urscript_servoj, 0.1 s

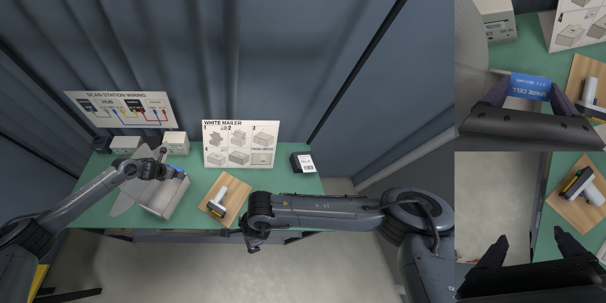R joints 80 18 -111 110 -68 -18 -117, 342 -45 212, 1 4 -100, 89 45 3, 94. L joints 35 51 -52 83 -44 -27 -103, 579 342 171, 47 -12 -87, -25 -97 0, 79. Torso joints 669. Base. Camera 230 12 940, 55 9 -83, 17 -99 0
servoj([1.3979, 0.3119, -1.9327, 1.9226, -1.1939, -0.3071, -2.0339]) # right
rq_move(0) # right
servoj([0.6157, 0.8958, -0.9070, 1.4512, -0.7598, -0.4643, -1.8003]) # left
rq_move(41) # left
set_torso([0.669])
set_base([0.000, 0.000, 0.0000])

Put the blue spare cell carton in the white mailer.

servoj([0.5922, 0.9425, -0.9012, 1.4298, -0.7335, -0.4066, -1.8249]) # left
rq_move(68) # left
set_base([0.000, 0.000, -0.0001])
